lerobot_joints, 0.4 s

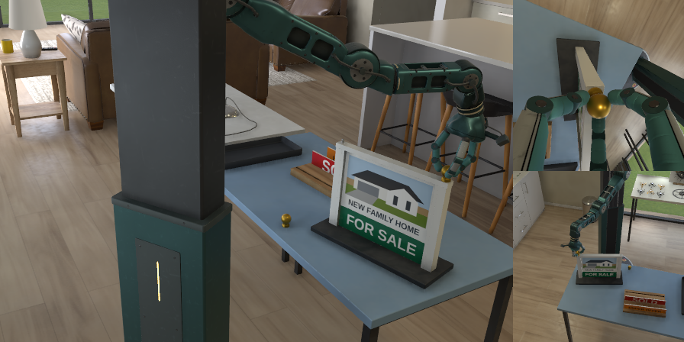R joints 55 56 36 5 -69 167, 408 -468 314, -20 19 -96, -70 66 27, 27, tips 0 -22 152, 19 11 152, -19 11 152. Torso joints 825. Base. Camera -979 -642 890, 81 42 -41, 47 -88 3
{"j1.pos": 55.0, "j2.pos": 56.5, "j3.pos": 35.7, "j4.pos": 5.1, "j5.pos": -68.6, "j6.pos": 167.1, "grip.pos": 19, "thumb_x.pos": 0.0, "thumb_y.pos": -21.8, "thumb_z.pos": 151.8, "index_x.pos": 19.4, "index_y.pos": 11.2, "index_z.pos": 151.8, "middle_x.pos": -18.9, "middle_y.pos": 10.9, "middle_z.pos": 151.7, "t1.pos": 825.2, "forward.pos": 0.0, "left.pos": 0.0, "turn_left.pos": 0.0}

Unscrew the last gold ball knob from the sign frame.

{"j1.pos": 55.2, "j2.pos": 56.7, "j3.pos": 35.4, "j4.pos": 16.1, "j5.pos": -74.3, "j6.pos": 136.4, "grip.pos": 15, "thumb_x.pos": 0.0, "thumb_y.pos": 10.3, "thumb_z.pos": 131.0, "index_x.pos": -20.7, "index_y.pos": -11.4, "index_z.pos": 118.0, "middle_x.pos": 21.1, "middle_y.pos": -11.6, "middle_z.pos": 117.9, "t1.pos": 825.3, "forward.pos": -0.1, "left.pos": 0.0, "turn_left.pos": 0.0}
